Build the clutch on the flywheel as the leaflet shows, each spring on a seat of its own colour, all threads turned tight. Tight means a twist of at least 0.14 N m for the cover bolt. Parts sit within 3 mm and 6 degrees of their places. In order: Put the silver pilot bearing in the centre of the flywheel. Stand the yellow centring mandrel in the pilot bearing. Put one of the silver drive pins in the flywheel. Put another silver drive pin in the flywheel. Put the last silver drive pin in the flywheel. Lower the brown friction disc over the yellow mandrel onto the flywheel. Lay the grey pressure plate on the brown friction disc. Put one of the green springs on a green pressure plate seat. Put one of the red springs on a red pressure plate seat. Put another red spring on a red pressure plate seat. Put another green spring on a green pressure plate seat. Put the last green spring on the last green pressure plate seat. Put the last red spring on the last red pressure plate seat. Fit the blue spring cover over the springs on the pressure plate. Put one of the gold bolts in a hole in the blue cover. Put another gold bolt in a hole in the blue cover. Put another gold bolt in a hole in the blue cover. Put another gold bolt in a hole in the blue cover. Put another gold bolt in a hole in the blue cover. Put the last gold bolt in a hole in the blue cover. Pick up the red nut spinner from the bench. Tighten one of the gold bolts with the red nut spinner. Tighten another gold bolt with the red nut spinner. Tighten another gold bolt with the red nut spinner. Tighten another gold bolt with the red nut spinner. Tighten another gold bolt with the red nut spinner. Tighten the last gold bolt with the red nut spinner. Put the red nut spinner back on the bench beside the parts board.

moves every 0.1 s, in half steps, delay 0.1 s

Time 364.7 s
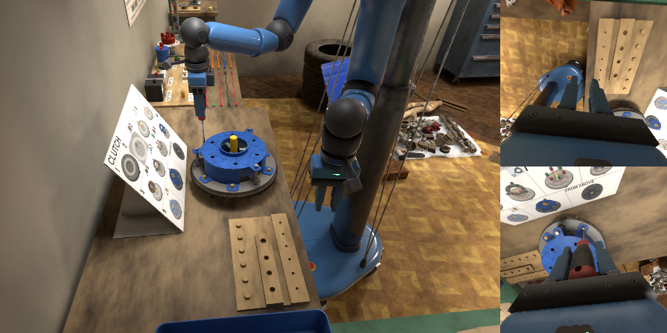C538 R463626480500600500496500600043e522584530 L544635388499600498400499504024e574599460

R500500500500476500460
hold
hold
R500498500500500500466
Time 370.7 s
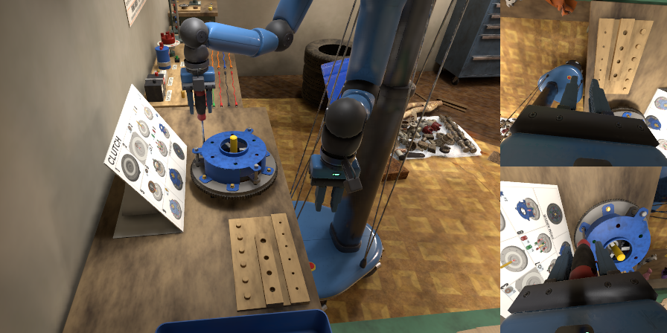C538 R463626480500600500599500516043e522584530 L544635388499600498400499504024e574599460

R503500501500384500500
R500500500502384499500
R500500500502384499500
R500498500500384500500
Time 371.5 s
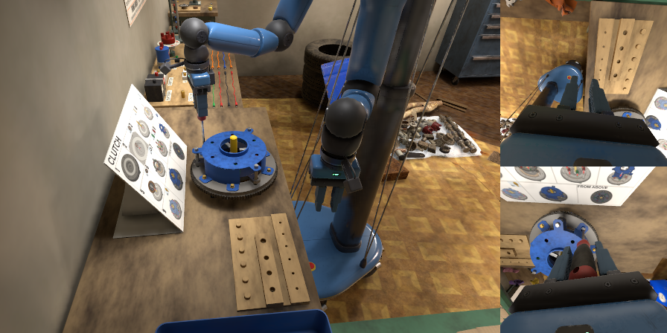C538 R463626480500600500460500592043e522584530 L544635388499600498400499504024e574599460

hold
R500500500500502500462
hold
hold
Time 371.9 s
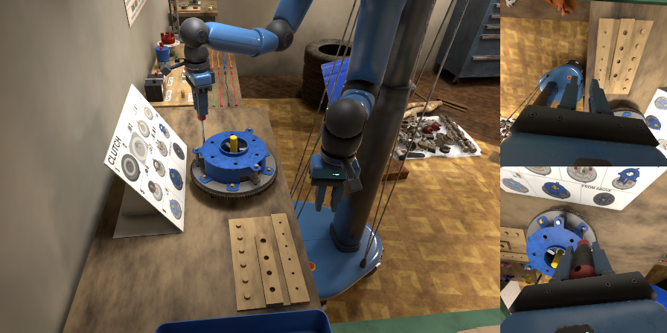C538 R463626480500600500456500590034e522584530 L544635388499600498400499504024e574599460

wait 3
R500500500498546501500
R500500500498592501500
R500500500498608501500
R500500500498610501500
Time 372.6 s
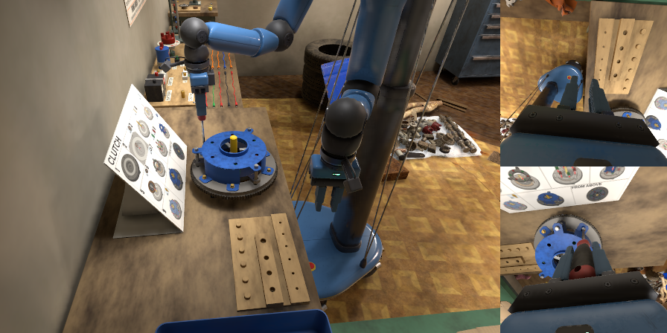C538 R463626480500600500479500598034e522584530 L544635388499600498400499504024e574599460

R500500500500610500500
R500500500500610500500
R500500500500610500500
R500500500500610500500
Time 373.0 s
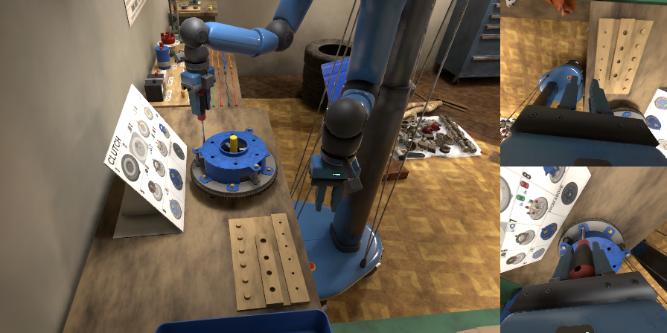C538 R463626480500600500567500575034e522584530 L544635388499600498400499504024e574599460

R500500500500610500500
R498500501501610502500
R498500501501610502500
R498500501501610502500
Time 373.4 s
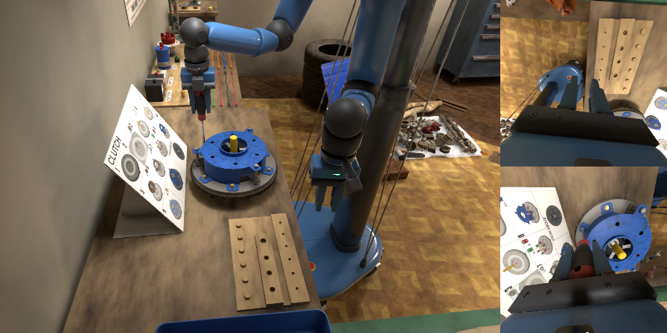C538 R463626480500600500600500500034e522584530 L544635388499600498400499504024e574599460

R498500501501610502500
R498500501501604502500
R499500503501566502500
hold
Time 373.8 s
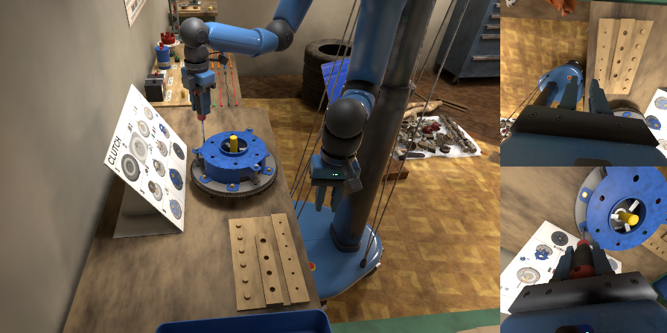C538 R463626480500600500570500428034e522584530 L544635388499600498400499504024e574599460

R500500500500498500500
hold
hold
hold
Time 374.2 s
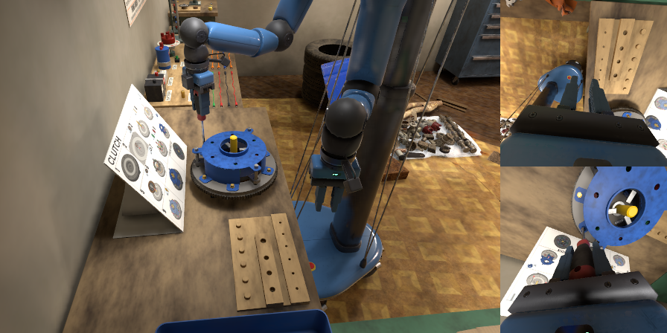C538 R463626480500600499565499424034e522584530 L544635388499600498400499504024e574599460

hold
R500500500500498500500
R500500500500488500500
R502500499503480501500
R501500497503486501500
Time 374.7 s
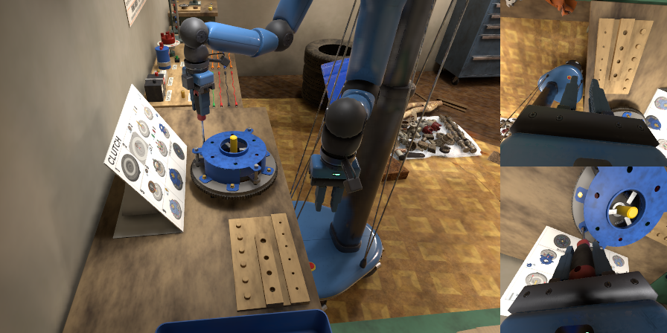C538 R463626480500600499568499426034e522584530 L544635388499600498400499504024e574599460

R500498500
R500496500500498500500
R501490502
R500486500
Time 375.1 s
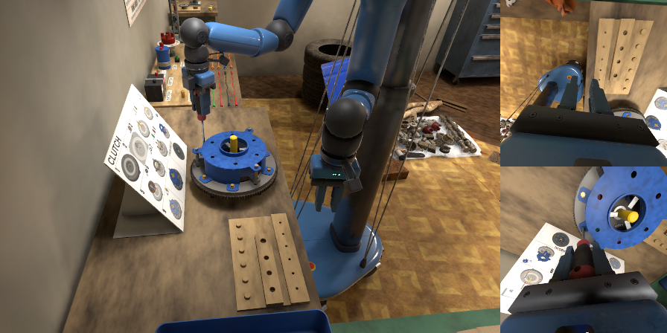C538 R463626479500600500572500431034e522584530 L544635388499600498400499504024e574599460

R500486500
R500488500
R500488500
R500488500
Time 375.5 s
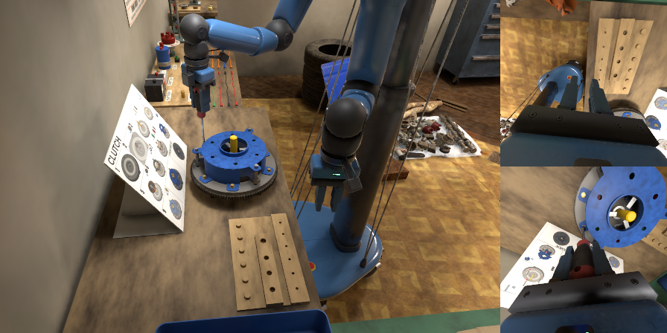C538 R463623479500600500572500431034e522583530 L544635388499600498400499504024e574599460

R500488500
R503490501
hold
R500498500
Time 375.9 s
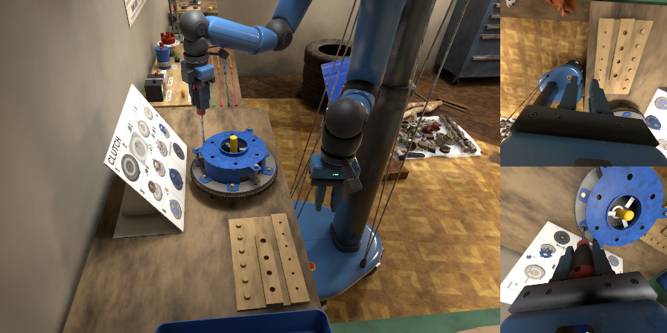C538 R463621479500600500572500431034e522583529 L544635388499600498400499504024e574599460

hold
hold
hold
R496498495498476501500
R491498488498450501500
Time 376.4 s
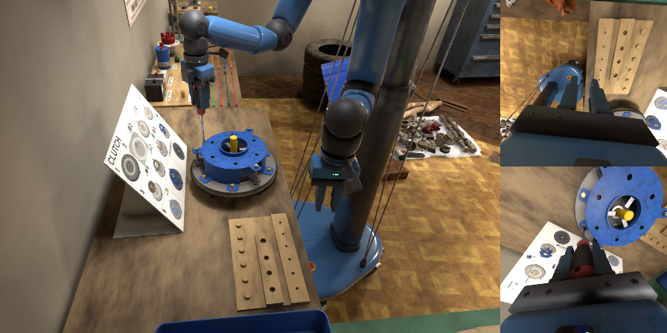C538 R463621479500600500574500433034e522583529 L544635388499600498400499504024e574599460

R480498480500442500500
R468498471500444500500
R458496462500444500500
R456496454500442500500
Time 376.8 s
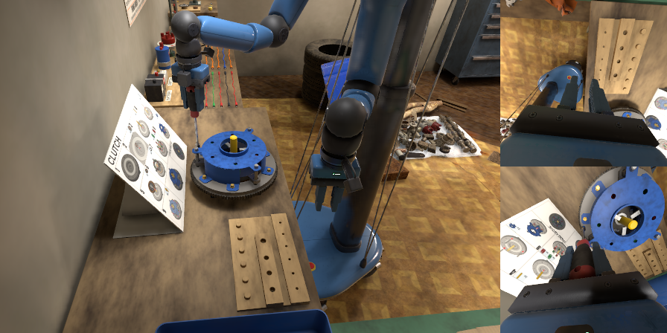C538 R457620474500600500595500470034e518579526 L544635388499600498400499504024e574599460

R468496441500438500500
R485496431498434501500
R506496428498432501500
R523496430500430500500
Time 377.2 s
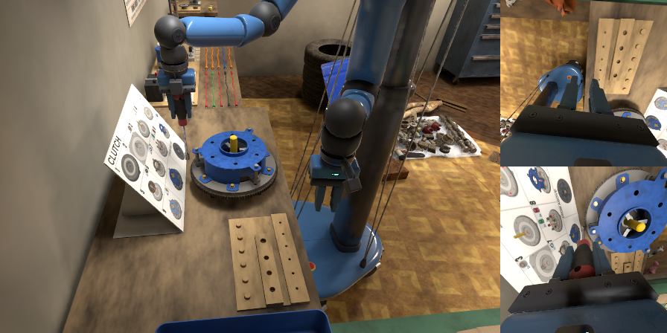C538 R451620460501600500598499518034e510568516 L544635388499600498400499504024e574599460

R539496443501430502500
R551496458498430501500
R551496471498432501500
R543496478500434500500
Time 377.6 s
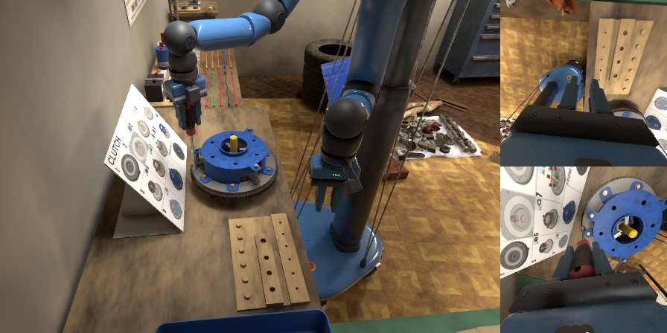C538 R461620449500600500575500566034e513563509 L544635388499600498400499504024e574599460

R530498483500436500500
R517500488499442498500
R506504493499466498500
R501506497
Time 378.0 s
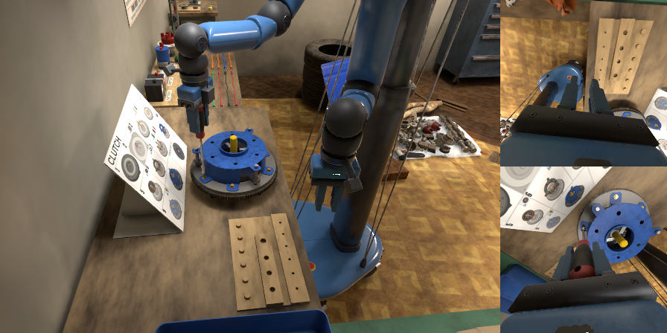C538 R466619446501600500542500591034e516565508 L544635388499600498400499504024e574599460

R500504500
R501502502501500502500
hold
R503498501500500500500
